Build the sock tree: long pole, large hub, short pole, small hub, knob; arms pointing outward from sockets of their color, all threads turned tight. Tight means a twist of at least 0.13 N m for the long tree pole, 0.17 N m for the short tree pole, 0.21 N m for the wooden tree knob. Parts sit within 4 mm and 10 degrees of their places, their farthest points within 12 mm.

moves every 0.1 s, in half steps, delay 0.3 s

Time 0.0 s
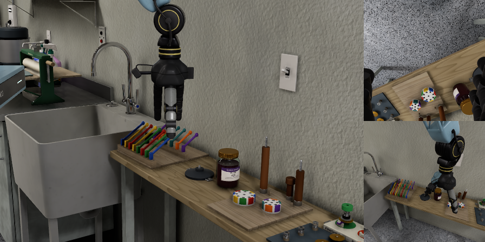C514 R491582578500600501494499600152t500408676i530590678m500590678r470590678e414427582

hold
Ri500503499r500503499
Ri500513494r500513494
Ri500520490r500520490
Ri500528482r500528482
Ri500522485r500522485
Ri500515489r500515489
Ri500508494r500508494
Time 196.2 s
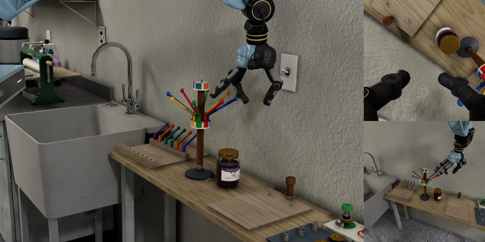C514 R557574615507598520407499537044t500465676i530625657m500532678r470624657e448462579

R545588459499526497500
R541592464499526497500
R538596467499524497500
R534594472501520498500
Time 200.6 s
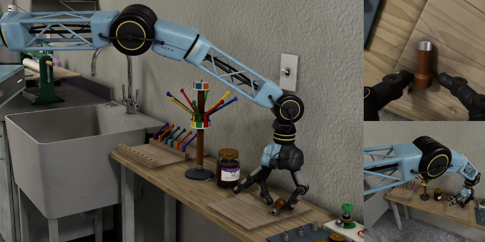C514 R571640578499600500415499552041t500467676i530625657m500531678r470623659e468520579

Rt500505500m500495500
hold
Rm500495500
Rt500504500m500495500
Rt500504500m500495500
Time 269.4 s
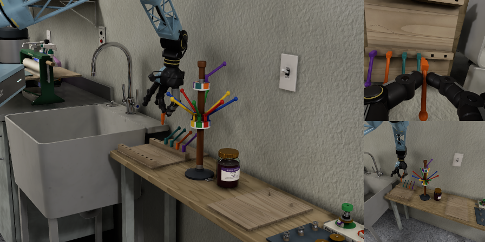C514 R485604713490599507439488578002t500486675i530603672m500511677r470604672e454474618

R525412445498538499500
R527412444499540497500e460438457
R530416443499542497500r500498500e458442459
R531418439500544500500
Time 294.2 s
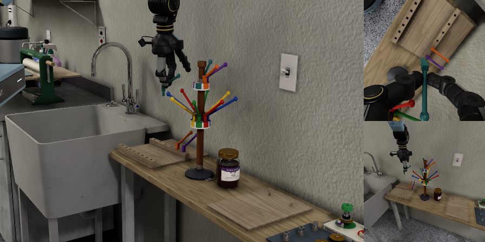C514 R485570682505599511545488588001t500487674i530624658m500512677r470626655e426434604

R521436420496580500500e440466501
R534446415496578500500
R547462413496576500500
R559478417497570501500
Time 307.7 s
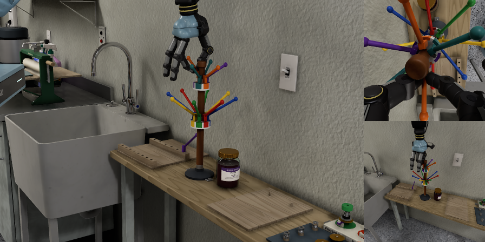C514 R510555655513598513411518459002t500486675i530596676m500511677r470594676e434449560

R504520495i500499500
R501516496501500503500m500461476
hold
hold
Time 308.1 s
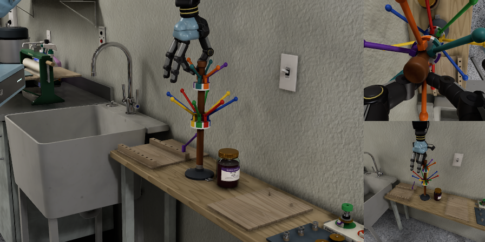C514 R510557655513598516410518459001t500487675i530596676m500511677r470594676e434450558

hold
R503508497
R503512497
R501514496500500500500
R501514496
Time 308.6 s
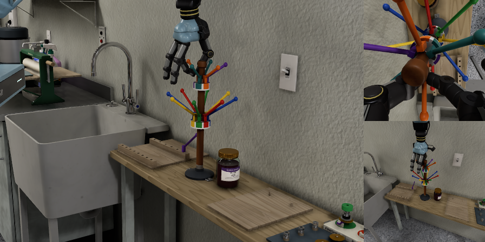C514 R510558655512598516410518459001t500487675i530595676m500511677r470594676e435451558

R501514496
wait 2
R501512498t500513494m500479490
R501510498498500499500t500501500m500499500
R501510498496500499500t500499500m500501500
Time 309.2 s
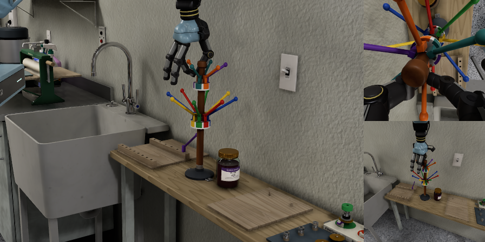C514 R510558655512598517410518459001t500487674i530595676m500511677r470594676e435452558

hold
R501508498496502499500t500499500
R498500499m500500499
R493484502t500498500m500501500
R493468502m500501500
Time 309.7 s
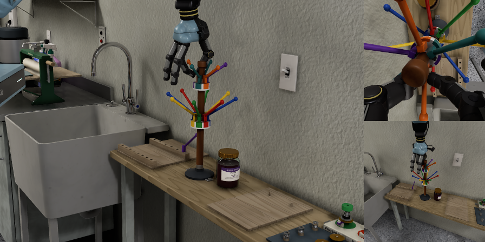C514 R510559655513598515411518459005t500485675i530595676m500513678r470594676e435451559

R496454505500504500500m500501500
R500446513497512501500i500504498r500504498
R495442530497520501500i500516491m500502500r500515492
R488440544497524501500t500499501i500517491r500517491e484468543
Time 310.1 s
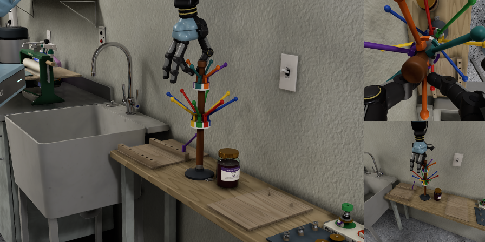C514 R509556655514598514410518460007t500483675i530595676m500514677r470594676e433448560

R478458554497526501500t500498501i500516490m500502501r500516490e490472550
R474486559497528501500i500515489r500515490e495478558
R472524562497532501500i500512490r500513490
R472552562497538501500i500509492
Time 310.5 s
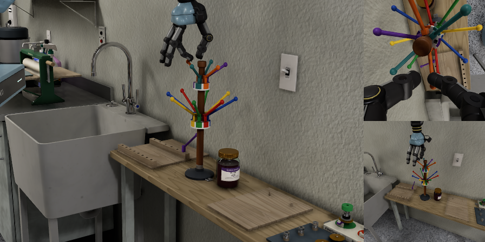C514 R508544661515598510406517471009t500483675i530607670m500515677r470606670e429442566

R479574556497544501500i500505496r500505495
R486586550497546501500r500503497
R490596543497548501500
R495598537497550503500e538540574
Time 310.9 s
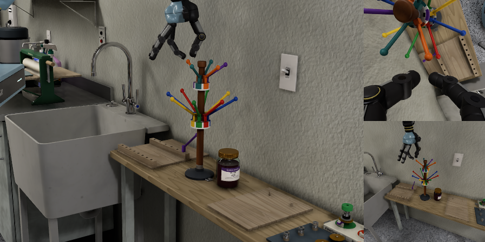C514 R502547674516599505401516495012t500481676i530622659m500517678r470621660e430439581

R499600532497550503500e541548569
R501602526497550503500e539552566
R504602523499548502500e536556563
R507600522499548502500e536560558
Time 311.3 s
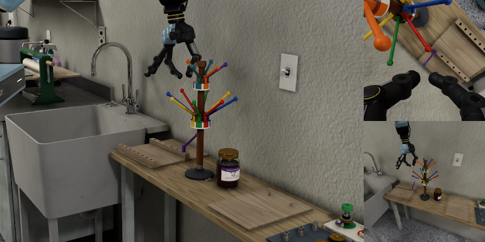C514 R500567683514599497406514530012t500481676i530625657m500517678r470624657e437445598

R509600521499544504500
R510602519499542504500
R510604519499538502500
R511600517502532501500
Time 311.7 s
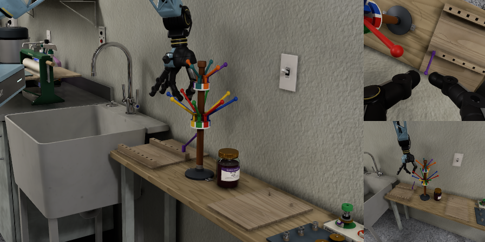C514 R501589688509599490423513562012t500481676i530624657m500517678r470624657e446458611

R511590515502522501500
R513578511500512500500e523562524
R509556510
R504534506
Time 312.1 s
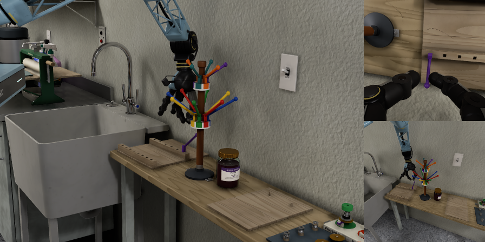C514 R503611692503599487444512582012t500481676i530624657m500517678r470624657e453473622

R501514503
hold
hold
hold
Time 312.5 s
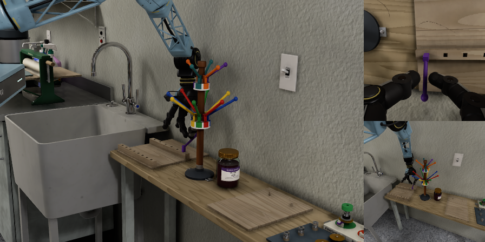C514 R505624695502599487448512585012t500481676i530624657m500517678r470624657e457484627

hold
R501512498
R501526498
R501532498502500501500
R503526499
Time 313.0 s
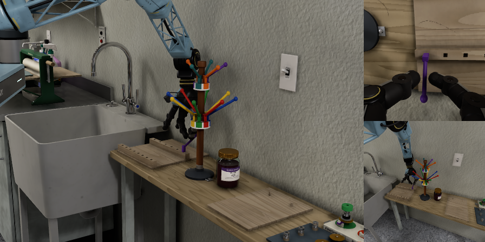C514 R506624695502599487448512585012t500481676i530624657m500517678r470624657e457484627

R501516496
hold
hold
R500498500
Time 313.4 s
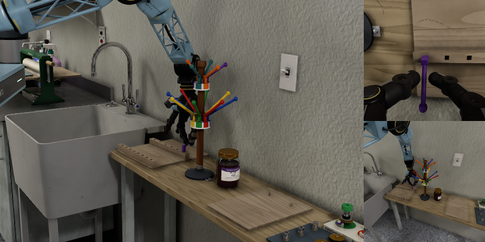C514 R506630694502599488448511585012t500481676i530624657m500517678r470624657e458488627

hold
hold
R498500499498500499500t500503500m500496500
R498502499t500505500m500494500
hold
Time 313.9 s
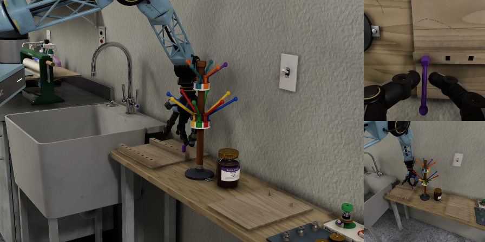C514 R506630694502599488448511585012t500481676i530624657m500517678r470624657e458488627

Rt500505500m500494500
Rt500503498m500493497r500500501
R500498500t500511495i500495504m500481491r500497503
R500484500t500518491i500493506m500471484r500493506
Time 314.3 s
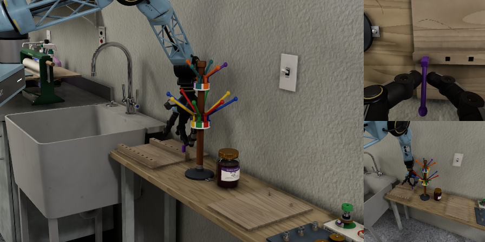C514 R506631694502599487448512585006t500484676i530624657m500513679r470624657e458488628

R500464500t500520490i500493506m500470483r500493506
R500446500i500492506m500470483r500492506
R498434499i500492506r500492506
R494416498i500492506r500492506e482448478
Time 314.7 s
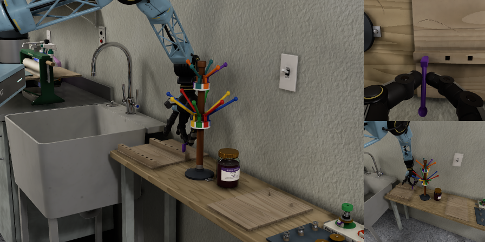C514 R506629694502599487448512585002t500486675i530620661m500511678r470620660e458487628

R491402496i500492505r500492505e478440473
R489394494500508500500i500492505r500492505e474436478
R489394496500520500500i500493504r500492505e470436482
R488396493500546500500i500493504r500492505
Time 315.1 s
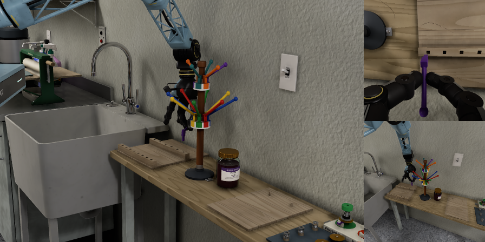C514 R505613694503599487448512584002t500486675i530611668m500511678r470612667e454478625

R489396489500570500500i500494503r500492505
R488396487500584500500
R488400487500592500500i500496502r500497501
R491404484501596498500i500496502
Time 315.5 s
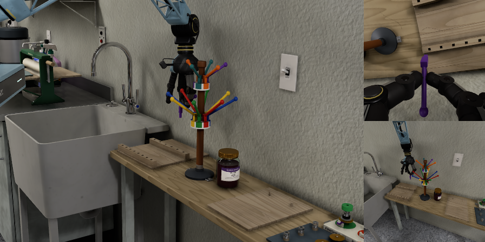C514 R502590693501599487470512595002t500486675i530602673m500511678r470602673e448463620

R492408482501596498500
R491412479500596500500i500497501r500497501e459452489
R491414478498596499500e459456489
R495418473498596499500
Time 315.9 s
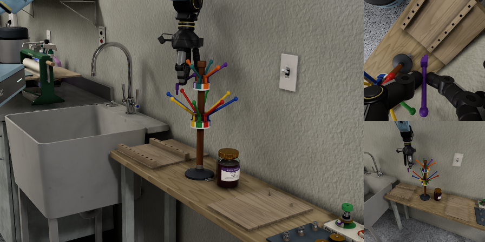C514 R500569690494599490537511592002t500486675i530597675m500511678r470597675e437449620

R495420473498594499500
R497424467500594500500
R500426461497596501500
R501430451497596501500
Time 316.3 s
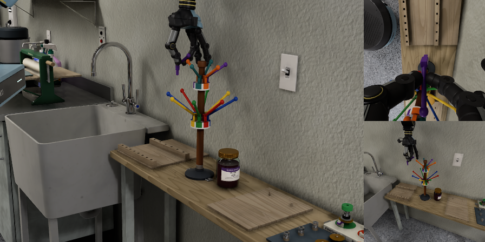C514 R498551685490599495588511545002t500486675i530595676m500511678r470595676e427438617

R505434446498594499500
R507450434498592499500
R513468426499590502500
R514498422499586502500
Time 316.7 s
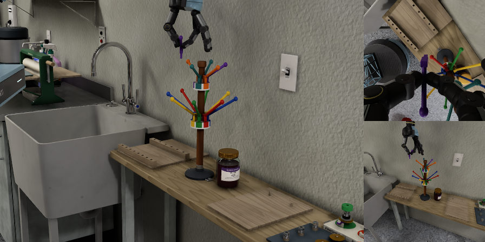C514 R498535676489599502596512476002t500486675i530595676m500511678r470595676e417429615

R514524424499584502500
R506554432497582501500
R501572441497580501500e499498491
R496574458499568502500
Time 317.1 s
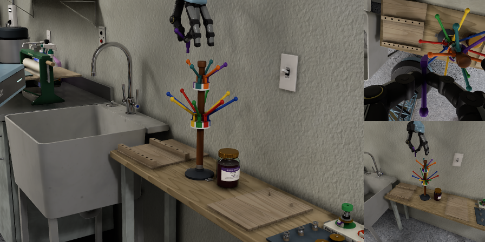C514 R500531661491599508561512421002t500486675i530595676m500511678r470595676e409423611

R493562472500550500500
R492542486500530500500
R493524495498516499500
R497510497498508499500
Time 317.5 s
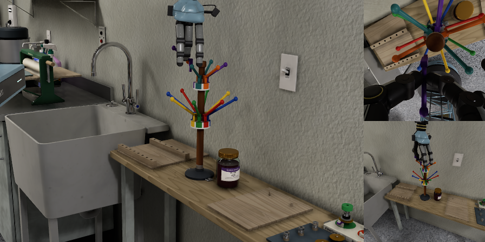C514 R501545650494599512510512401002t500486675i530595676m500511678r470595676e408422609

hold
hold
R500500500
R502500501
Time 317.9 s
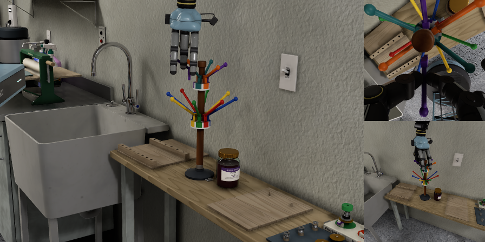C514 R500550648496599511498511401002t500486675i530595676m500511678r470595676e409423610

R511502500
R519502501497502501500
R525504501
R523504502497502501500
R515506501
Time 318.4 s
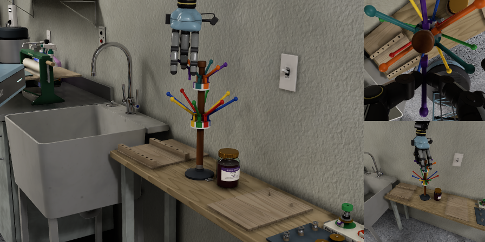C514 R501550648496599511499511401002t500486675i530595676m500511678r470595676e409423610

R510506502
R504510500
R503512499
R500512500
